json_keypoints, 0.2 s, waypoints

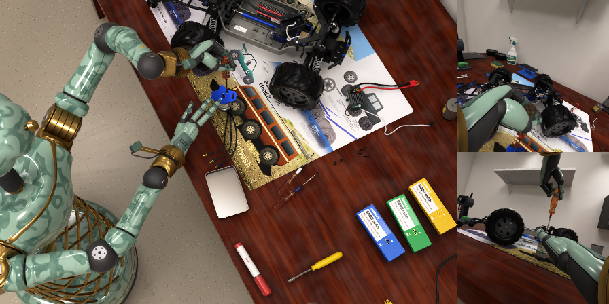R 333 320 773, -21 70 -68, 58 65 49, 24, tips 46 87 63, 23 119 83, 4 129 85. L 422 399 965, 84 1 -54, 10 -99 13, 0, tips 13 -35 103, 15 -41 103, 6 -39 52. Camera 682 -334 2443, -13 34 -93, 95 31 -2
{"right": {"points": [357.9, 236.3, 854.4, 320.4, 306.1, 761.6, 346.1, 334.9, 783.4], "thumb": [46.3, 87.3, 62.6], "index": [22.7, 119.3, 83.2], "middle": [3.5, 129.2, 85.0]}, "left": {"points": [320.7, 396.9, 1029.8, 422.6, 388.7, 966.3, 420.7, 408.4, 963.7], "thumb": [12.9, -34.8, 102.8], "index": [14.9, -40.9, 103.0], "middle": [5.5, -38.8, 51.7]}}

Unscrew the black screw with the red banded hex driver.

{"right": {"points": [357.5, 237.6, 851.7, 322.9, 311.0, 762.0, 340.3, 330.5, 776.2], "thumb": [46.4, 87.2, 62.6], "index": [22.6, 121.0, 80.6], "middle": [-0.3, 117.2, 97.0]}, "left": {"points": [322.1, 393.7, 1025.5, 424.2, 389.8, 961.9, 421.4, 409.5, 959.4], "thumb": [18.4, -66.8, 82.8], "index": [19.9, -17.2, 87.2], "middle": [5.5, -37.9, 52.8]}}
